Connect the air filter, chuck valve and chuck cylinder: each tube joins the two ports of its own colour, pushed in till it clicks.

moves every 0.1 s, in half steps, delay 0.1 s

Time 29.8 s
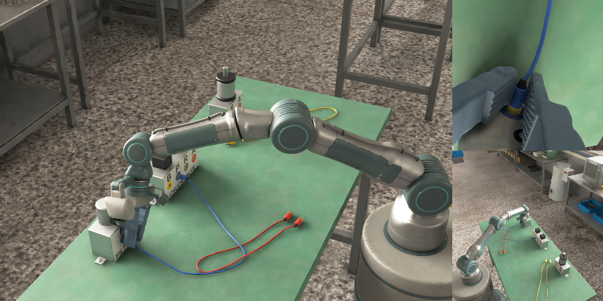C535 R432789552485593465461462416012e535715577

R493498503
R498498501
R502498499
R506498498
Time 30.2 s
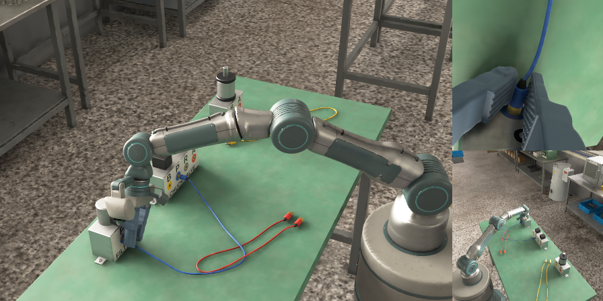C535 R432789552484592465461462416012e535713577

hold
hold
R503498501500500500510
R503498501500500500507
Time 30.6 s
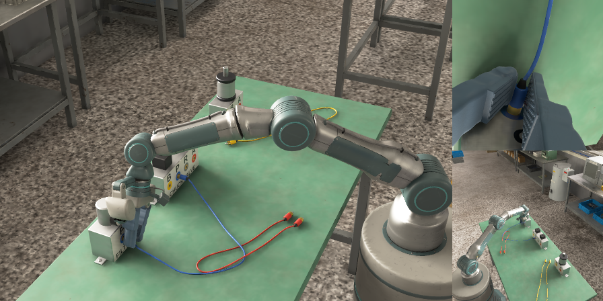C535 R432789552484592466462462416012e536712577

R500496500
R501496497
hold
hold
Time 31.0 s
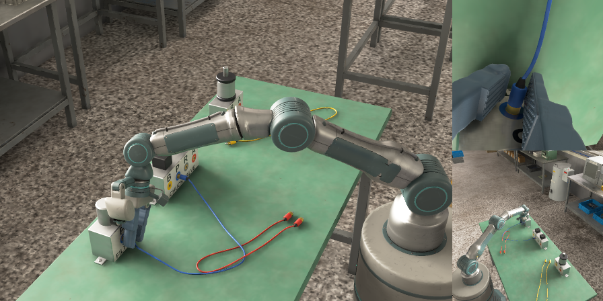C535 R431790551484593466462462416020e536713576

hold
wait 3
R507488501500500500504
R514478503
R533464497
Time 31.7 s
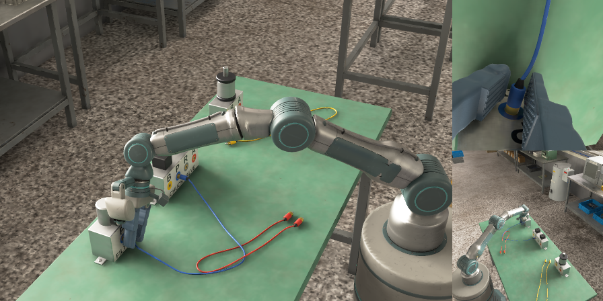C535 R432788551484592466462462416020e537711576

R554458489
R577454478503500501500
R594460477504500500488
R598468508507500501500
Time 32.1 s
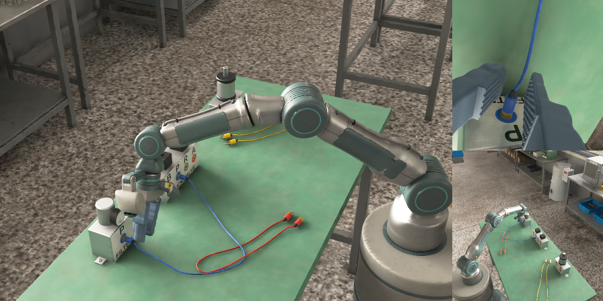C535 R443781548483593466462462416024e548695575

R590476548509500501500
R571486586512502502500
R555494603514502503500
R545498613516502502500
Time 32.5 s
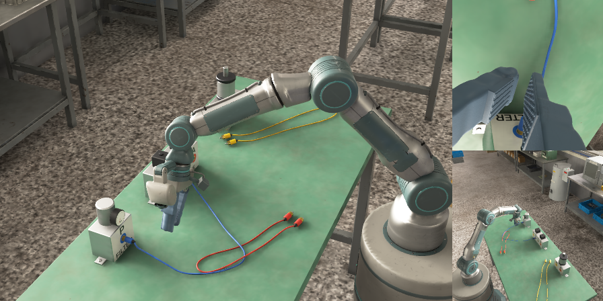C535 R460777561481595474462468413012e562682579

R542498615518500501500
R540498614518502501500
R540498613517502504500
R540498613517502504500
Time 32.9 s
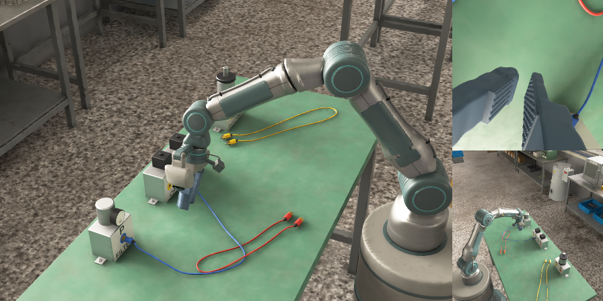C535 R467778581479596483461476411012e569677585

R542496615517502504500
R541498613517502504500
R541498613517502503500
R542498613517502503500
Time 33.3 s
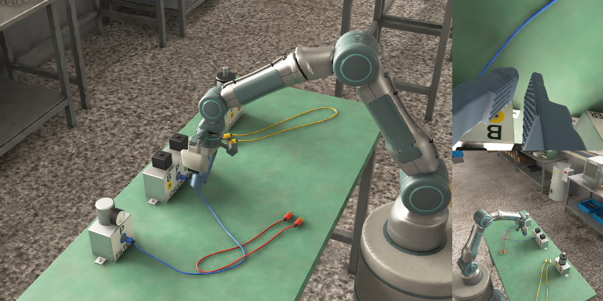C535 R475778604476597494461484409012e575674590

R542496613517502503500
R540498614518502505500
R540496614520502504500
R540498614519502503500
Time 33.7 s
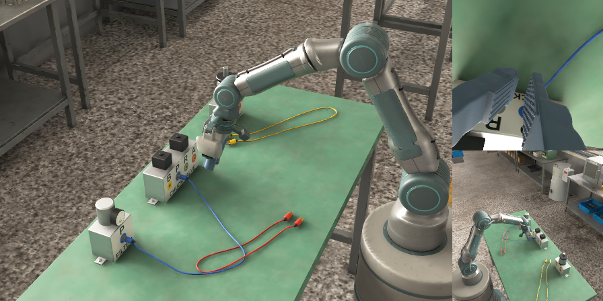C535 R484778629473596506460495408012e581672595

R539498612517502503500
R539498612517502503500
R542496613518502505500
R541496613518502505500
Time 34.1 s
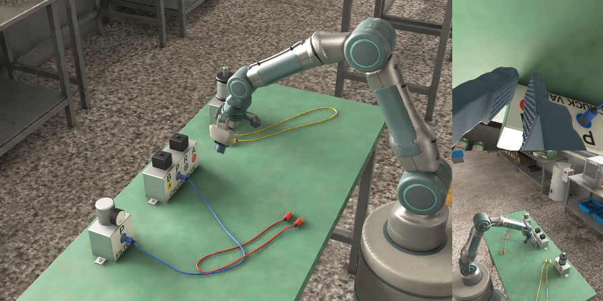C535 R490778649471594515459503409012e584671601

R541496613515502504500
R538500612514502502500
R536502608512502503500
R530508594
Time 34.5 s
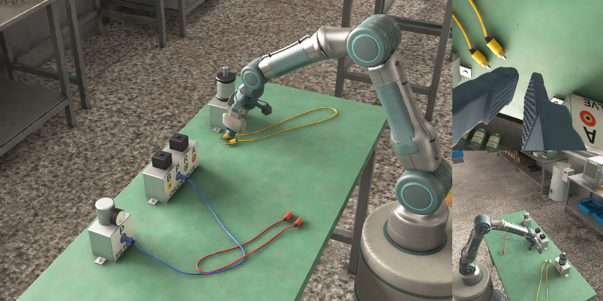C535 R499778674468591525459511410012e586672608

R523514577504502500500
R509518551
R502516525
R499508507
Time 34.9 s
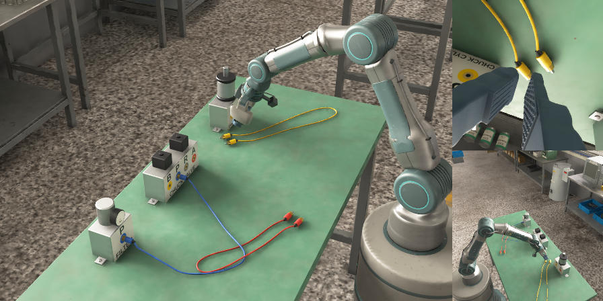C535 R501781685468591527458512410012e585675614

hold
hold
hold
hold
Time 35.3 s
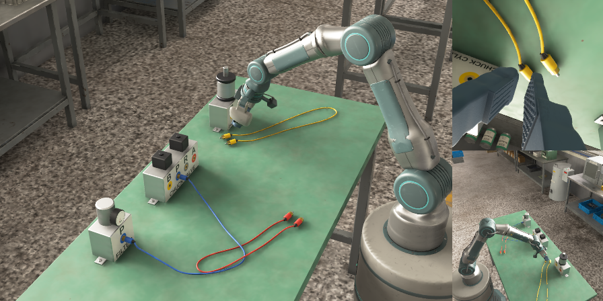C535 R501782686468591527458512410012e584676614

hold
R498498496
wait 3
R502502499
R501508502
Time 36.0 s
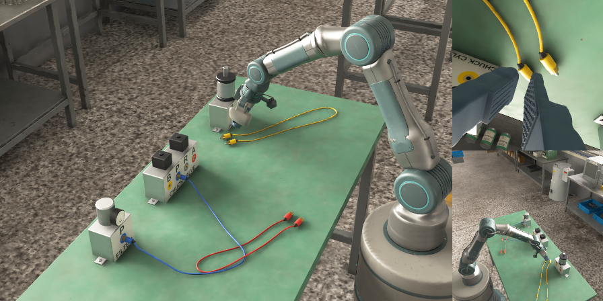C535 R501782685468591528458512410012e584676614

R500518504
R497526508501500502500
R495534509
R495540509
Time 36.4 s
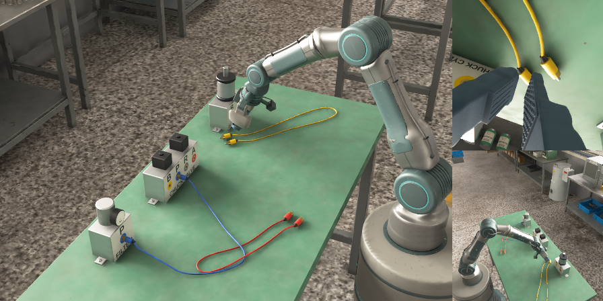C535 R500787687468591528458512410012e582678616

R493538510
R493532510
R494520507
R496512502
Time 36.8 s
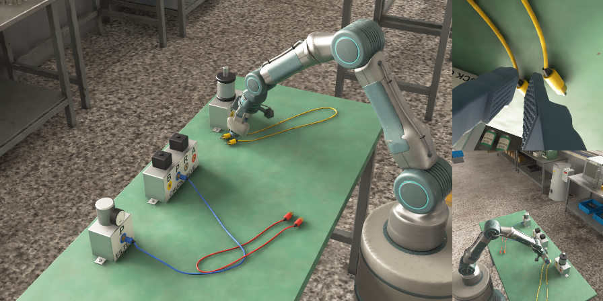C535 R499794689468591528458512410012e578681620

R503504497
R509502492
R520500485
R528498479
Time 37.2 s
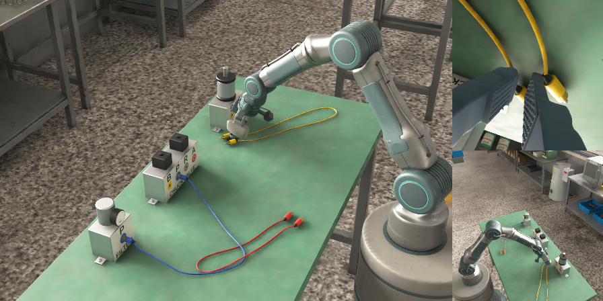C535 R500796688468590528458512410012e579681619

R535494474
R535484474
R522468481
R508452492
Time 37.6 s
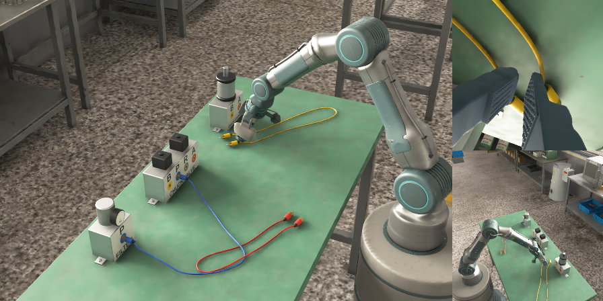C535 R506794684468590528458512410012e584677615

R497450499
R496456500
R496470500
R498478501
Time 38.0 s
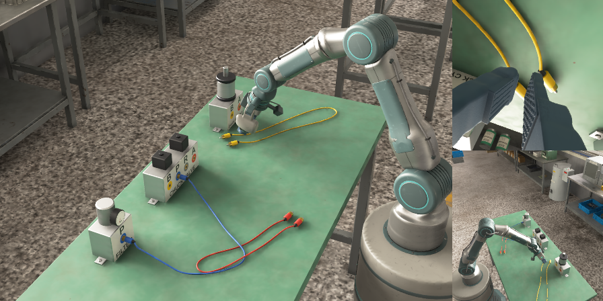C535 R505786684468590528458512410012e586674613

hold
hold
hold
R501498497500498500512
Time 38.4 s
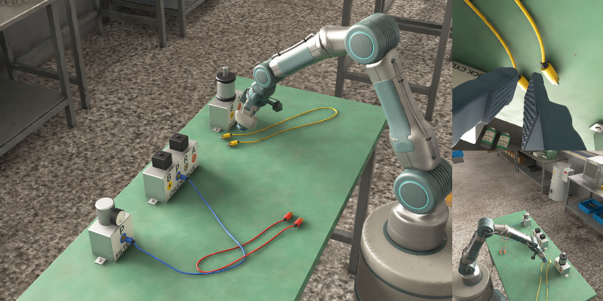C535 R505784684468591528458512410012e586674613

R499500498497494499500
R498502496492486497500
R496502495486476493500
R495502493479464489500
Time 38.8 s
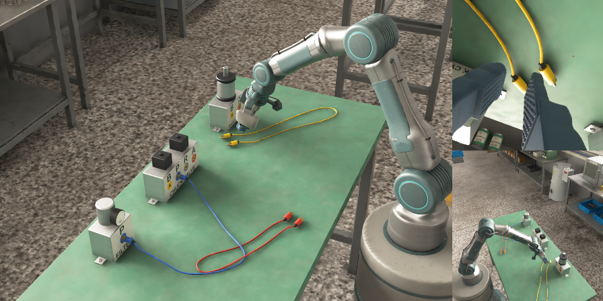C535 R505785683468593520466509406024e586675615

R494504494474456486500
R494506493470448481500
R496504491471446479500
R499504490473444475500
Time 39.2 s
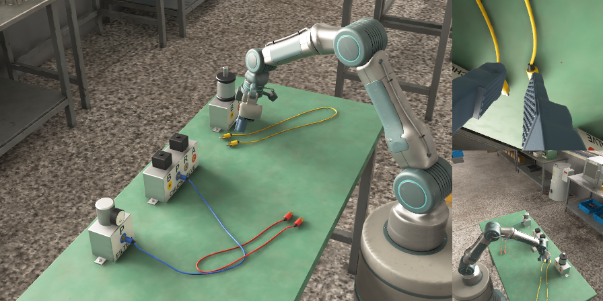C535 R504786682478597493499493400024e579684625

R500504492475446472500
R498504494478448472500
R499504496482450473500
R497506495487460478500
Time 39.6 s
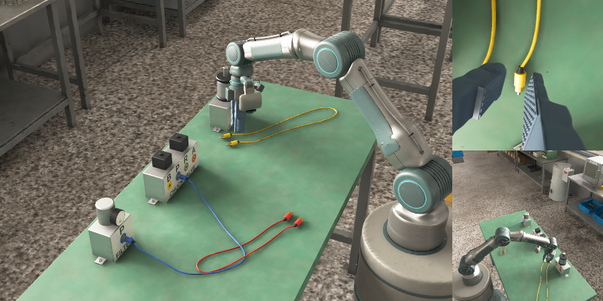C535 R503787682502597474532475409024e568699634

R492508497494472483500
R493506497498486490500
R495504497
hold
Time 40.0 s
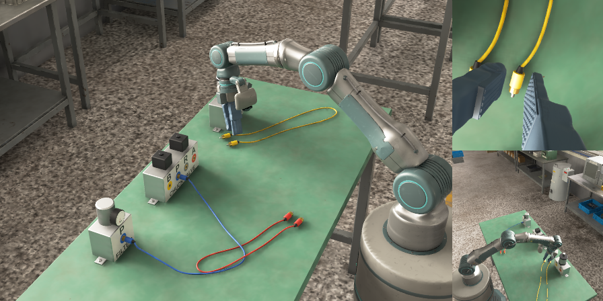C535 R502789681513595472541469414024e562707637

R500500500
hold
hold
hold
R503500495
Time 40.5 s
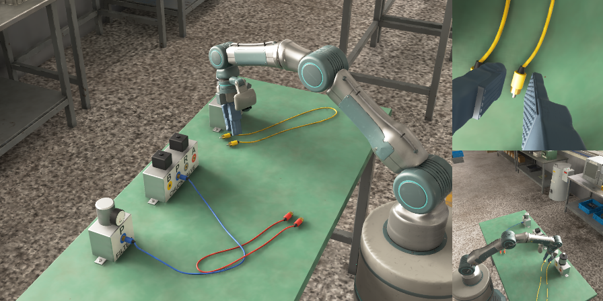C535 R501789681513595472541469414024e562707637

R504506493
R506516489
R507524486498500499500
R507530486
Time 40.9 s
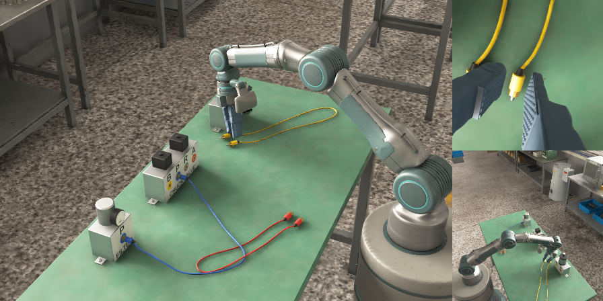C535 R502792680513595472541469414024e562706636

R507530488
R504524493
R502514496500500500491
R501508498
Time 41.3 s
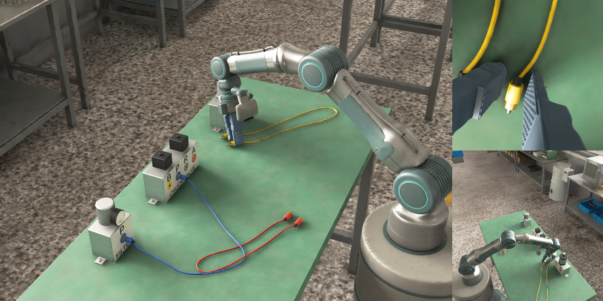C535 R503798679514595471541468414022e561707636

R501506498
R502506496
R501502498
hold
